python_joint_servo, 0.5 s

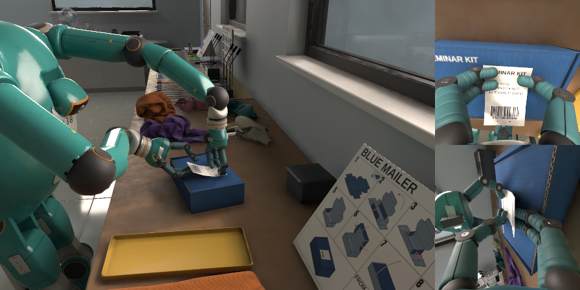R joints 57 37 -80 117 -10 -79 -90, 481 -31 107, 86 18 -47, -46 -10 -88, 18, tips 0 -16 145, 12 19 147, -12 19 147. L joints 102 6 -123 36 -46 63 -39, 565 -16 70, 1 0 -100, 21 -98 0, 29, tips 0 24 130, 12 -22 130, -12 -22 131. Torso joints 482. Base. Camera 427 -1025 576, 13 92 -38, 99 -14 0
right.servo_j([0.996, 0.651, -1.391, 2.045, -0.167, -1.375, -1.573])
right.gripper.move(0.018)
right.move_thumb(0.000, -0.016, 0.145)
right.move_index(0.012, 0.019, 0.147)
right.move_middle(-0.012, 0.019, 0.147)
left.servo_j([1.774, 0.104, -2.150, 0.621, -0.807, 1.092, -0.681])
left.gripper.move(0.029)
left.move_thumb(0.000, 0.024, 0.130)
left.move_index(0.012, -0.022, 0.130)
left.move_middle(-0.012, -0.022, 0.131)
torso.move(0.482)
base.move(0.000, 0.000, 0.000)

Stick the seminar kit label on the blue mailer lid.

right.servo_j([1.082, 0.661, -1.317, 2.036, 0.170, -1.386, -1.674])
right.gripper.move(0.015)
right.move_index(0.012, 0.017, 0.147)
right.move_middle(-0.012, 0.014, 0.147)
left.servo_j([1.755, 0.094, -2.149, 0.596, -0.806, 1.094, -0.696])
left.gripper.move(0.035)
left.move_thumb(0.000, 0.026, 0.131)
left.move_index(0.012, -0.025, 0.134)
left.move_middle(-0.012, -0.025, 0.133)
torso.move(0.481)
